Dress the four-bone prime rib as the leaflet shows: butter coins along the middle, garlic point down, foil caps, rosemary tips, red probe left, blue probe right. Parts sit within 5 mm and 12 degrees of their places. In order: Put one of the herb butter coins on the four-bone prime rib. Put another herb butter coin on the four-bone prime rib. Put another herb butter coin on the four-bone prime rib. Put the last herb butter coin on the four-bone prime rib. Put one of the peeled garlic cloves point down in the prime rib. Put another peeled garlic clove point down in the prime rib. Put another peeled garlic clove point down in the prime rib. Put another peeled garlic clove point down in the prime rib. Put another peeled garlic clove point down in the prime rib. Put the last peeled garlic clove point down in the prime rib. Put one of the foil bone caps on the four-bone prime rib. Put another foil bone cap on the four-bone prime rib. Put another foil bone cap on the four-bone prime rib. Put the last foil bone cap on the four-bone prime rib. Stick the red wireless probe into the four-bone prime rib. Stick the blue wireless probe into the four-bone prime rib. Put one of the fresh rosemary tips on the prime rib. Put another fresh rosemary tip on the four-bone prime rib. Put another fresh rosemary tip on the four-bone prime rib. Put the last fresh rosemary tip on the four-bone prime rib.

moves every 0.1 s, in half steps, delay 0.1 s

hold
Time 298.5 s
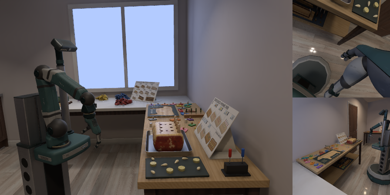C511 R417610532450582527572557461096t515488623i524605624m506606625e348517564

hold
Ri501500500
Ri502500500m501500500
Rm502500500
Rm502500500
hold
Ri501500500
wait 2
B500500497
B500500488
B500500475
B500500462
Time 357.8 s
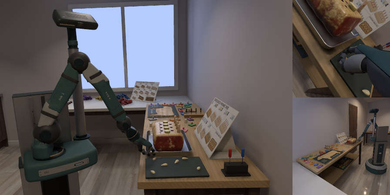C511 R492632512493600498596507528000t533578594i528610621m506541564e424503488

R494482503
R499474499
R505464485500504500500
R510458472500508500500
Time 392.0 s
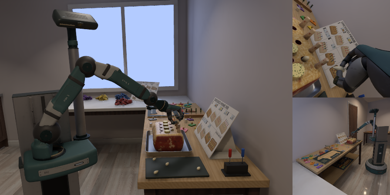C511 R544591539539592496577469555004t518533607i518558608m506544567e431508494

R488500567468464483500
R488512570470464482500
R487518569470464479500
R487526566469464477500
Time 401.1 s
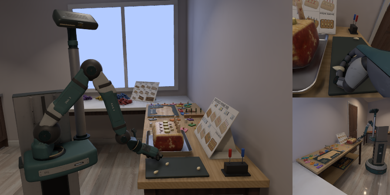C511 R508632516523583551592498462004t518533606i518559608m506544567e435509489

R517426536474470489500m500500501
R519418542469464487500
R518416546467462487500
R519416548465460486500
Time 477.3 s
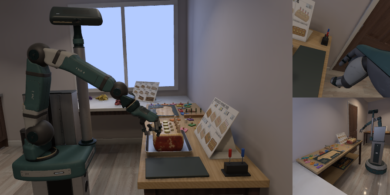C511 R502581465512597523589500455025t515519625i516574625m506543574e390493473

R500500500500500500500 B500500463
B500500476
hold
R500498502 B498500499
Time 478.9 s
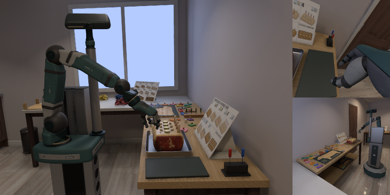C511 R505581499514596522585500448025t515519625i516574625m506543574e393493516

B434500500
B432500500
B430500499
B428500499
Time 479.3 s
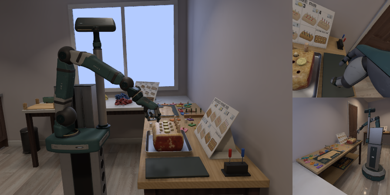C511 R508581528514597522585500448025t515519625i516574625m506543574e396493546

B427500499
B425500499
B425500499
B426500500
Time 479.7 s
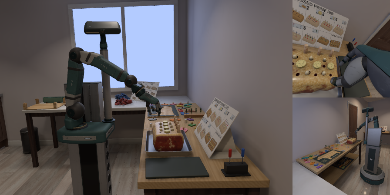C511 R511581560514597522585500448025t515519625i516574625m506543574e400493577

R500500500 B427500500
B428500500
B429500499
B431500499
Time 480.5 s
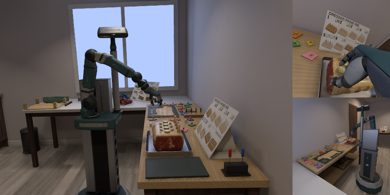C511 R518581618514597522585500448025t515519625i516574625m506543574e406493636

B449500499
B453500499
B458500499
B463500500
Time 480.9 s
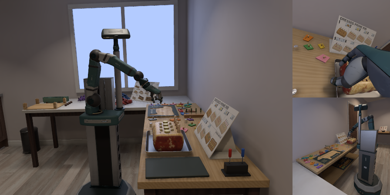C511 R520581638514597522585500447025t515519625i516574625m506543574e408493656

B469500500
B475500500
B480500500
B486500500
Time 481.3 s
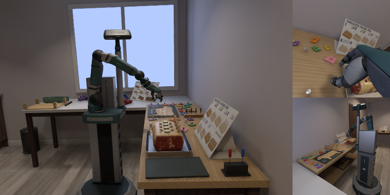C511 R521581650514597522585500447025t515519625i516574625m506543574e410493668

B492500500
B497500503
B500500513
B501500525
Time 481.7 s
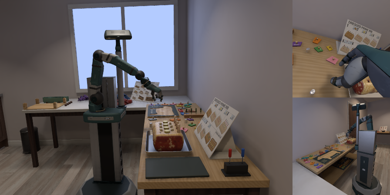C511 R522581653514597522586500449025t515519625i516574625m506543574e410493670

B500500527
B500500517
hold
hold
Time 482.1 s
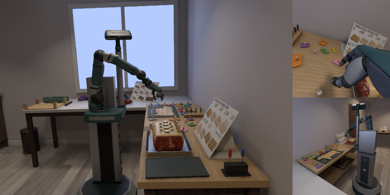C511 R524581660512597523588500453025t515519625i516574625m506543574e411493670

hold
hold
R484516500
R465536499
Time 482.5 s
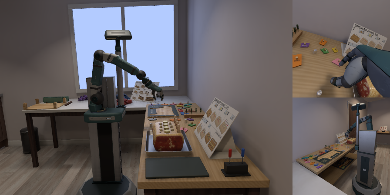C511 R522582660512597523588500453025t515519625i516574625m506543574e411493670

R456562501500502500500
R456584501
R459598499
R461600500500502500500
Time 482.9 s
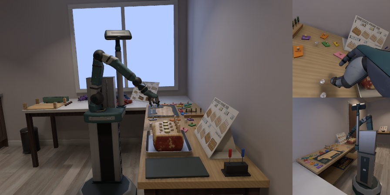C511 R513599660513597523588500452025t515519625i516574625m506543574e412493670

R463600500
R465596501
R471576500
R479552501
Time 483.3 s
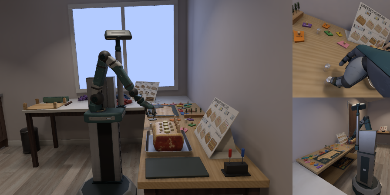C511 R506619660513597523587500451025t515519625i516574625m506543574e423496668

R490526499
R496508499
hold
hold
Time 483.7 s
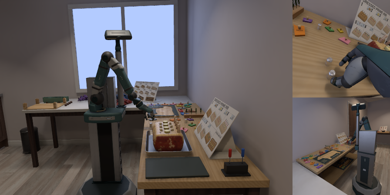C511 R505622660513597522587500451025t515519625i516574625m506543574e426497667

R504514501
R507530504
R511540507500498500500
R511542507500498500500
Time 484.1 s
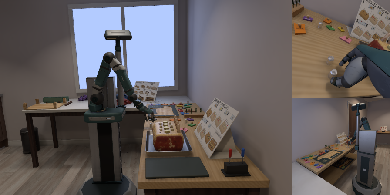C511 R506627661513597523588500452025t515519625i516574625m506543574e432499666

R507532506
R503518503
R500506500500500500500
hold
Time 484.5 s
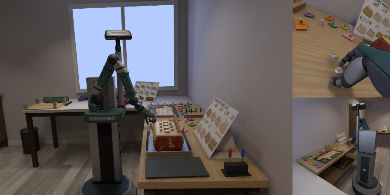C511 R507632662512597523588500453025t515519625i516574625m506543574e438502666

R500500500t500506500i500495500
hold
Ri500495500
Rt499505500i499495500
Rt499505500i499495500
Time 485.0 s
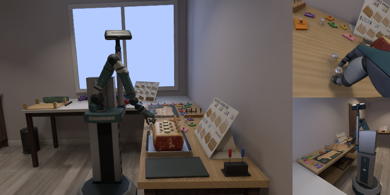C511 R507632662512597523588500453017t516525625i516569626m506543574e438502666

Rt500505500i500495500
Rt500505500i500494500
Rt500505500i500494500
Rt500503499i500496499m500500499
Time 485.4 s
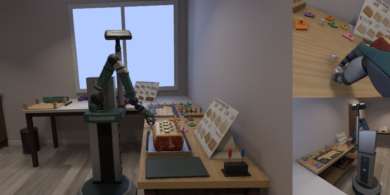C511 R507632662512597523588500453010t515529625i515565626m506543574e438502666

Rm500500498
Rm500500497
Ri500498499
hold
hold
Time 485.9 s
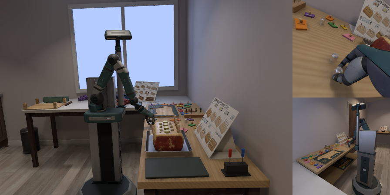C511 R507632662512597523588500453010t515529624i515564625m506543572e438502666

R500486500
R501470496
R505454481500504500500
R510444463500508500500
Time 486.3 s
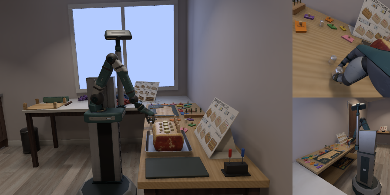C511 R508627660513597523587500451010t515529624i515564625m506543571e432499666

R517434446500512500500
R522428433500514500500
R523426430500516500500
R522426427500516500500
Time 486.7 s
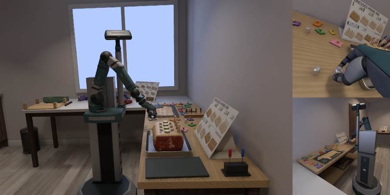C511 R512612647515597521582500443010t515529624i515564625m506543571e422496666

R522426427500514500500
R522428427500514500500
R520432425500514500500
R521434421498514499500
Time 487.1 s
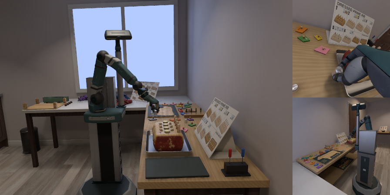C511 R517596632517596520575500434010t515529624i515564625m506543571e418495665

R525444414498514499500
R527456408500514500500
R530470404500514500500
R529482400498514499500
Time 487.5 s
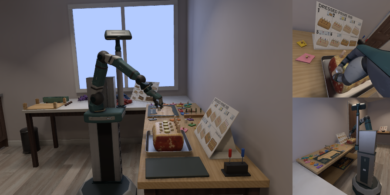C511 R524586613519597518568501426010t515529624i515564625m506543571e422496660

R530492398498514499500
R530498398500514500500
R530502398498512499500
R530504398498512499500
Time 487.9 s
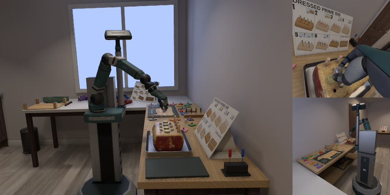C511 R531585592520597516560501420010t515529624i515564625m506543571e432502650

R530506398499512498500
R530508398499510498500
R529508400498510499500
R531508401498510499500
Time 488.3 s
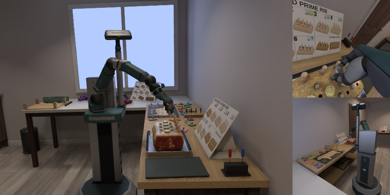C511 R538586571521597514554501416010t515529624i515564625m506543571e441512638

R531508399499510498500
R530508404499508498500
R523506423498506499500
R517504446498504499500
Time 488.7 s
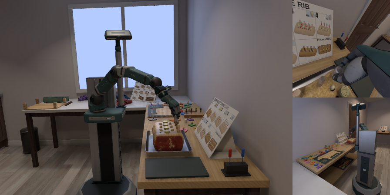C511 R544588551522597513549501413010t515529624i515564625m506543571e450526627

R507502473
hold
R498500499
hold
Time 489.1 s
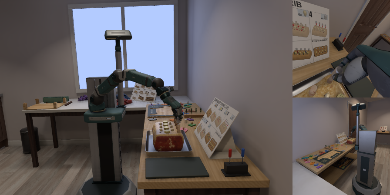C511 R545588548522597512548500412010t515529624i515564625m506543571e451530624

R500502500
R502506501
R502512501
R500522500
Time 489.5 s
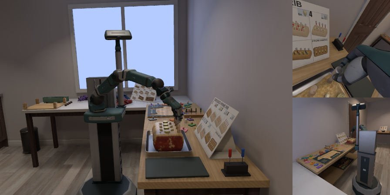C511 R545589548523597512548500412010t515529624i515564625m506543571e451530624

R499530502
R499532502
R500532500
R500526500
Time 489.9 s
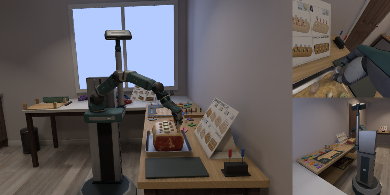C511 R545596548523597512548500412010t515529624i515564625m506543571e452531624

R500516500t500502500i500498500m500500499
Rt500501500i500499500
R498502499t500499500i500501500m500500501
Rt500497500i500503500m500500501
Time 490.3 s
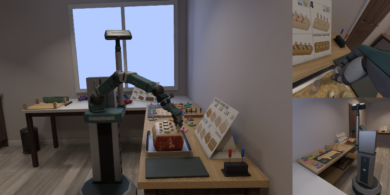C511 R545598548523597512548500412011t515529625i515564626m506544571e452532624

Rt500495500i500505500
Rt500495500i500506500m500500501
Ri500504500m500500502
hold
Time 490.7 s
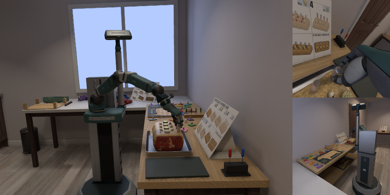C511 R545598548523597512548500412019t515523625i515570626m507543573e452532624

hold
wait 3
R500488500
R499474502t501496500i500504500
R498458506
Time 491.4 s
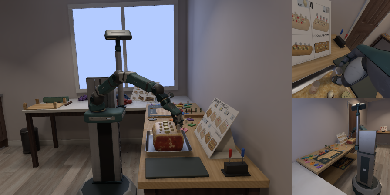C511 R545596548523597512548500412020t515523625i515571626m507544574e452531624

R496450515499496502500
R489462549497490503500
R482482582497486503500
R477492600497484505500
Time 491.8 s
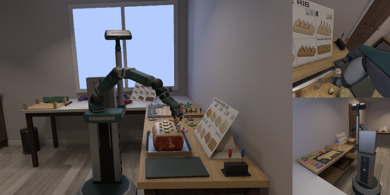C511 R543589558520597512553499415025t515520625i515574626m507544574e448521630

R479498602497482505500
R479500602497482505500
R478500604497480505500
R480498604497480505500
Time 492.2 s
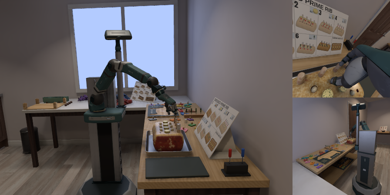C511 R538588579516598511564498424025t515519625i515574626m507544574e440509642

R480500604497480505500
R480500604497478505500
R480500604497478505500
R480502604497478505500
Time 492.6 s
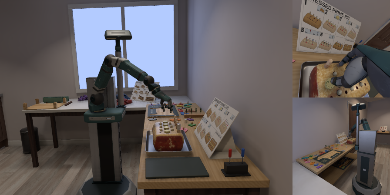C511 R533588601511599509576498435025t515519625i515574626m507544574e433502653

R482506605497478505500
R482514605497476505500
R481524602497476505500
R482538599497476505500
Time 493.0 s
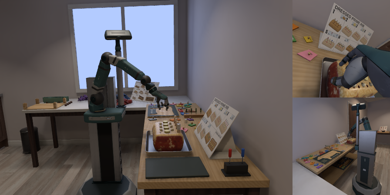C511 R528592622506599508586498449025t515519625i515574626m507544574e426498660

R483548593497476505500
R484556589495476503500
R485560587495476503500
R485562587495476503500
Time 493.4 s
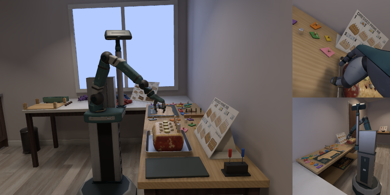C511 R523603641503600504594499466025t515519625i515574626m507544574e426497664

R485564585495476503500
R483566585495476503500
R484562581496476501500
R486548567498480501500
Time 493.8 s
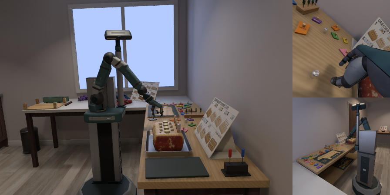C511 R520617658501600501599500484025t515519625i515574626m507544574e432499667

R491532547498486501500
R495518528
hold
hold
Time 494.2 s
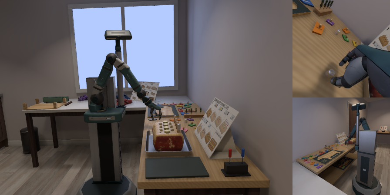C511 R518622664500600500600500490025t515519625i515574626m507544574e435500669

hold
R500498500500500500500
hold
R502508501
R504522501
R506536502
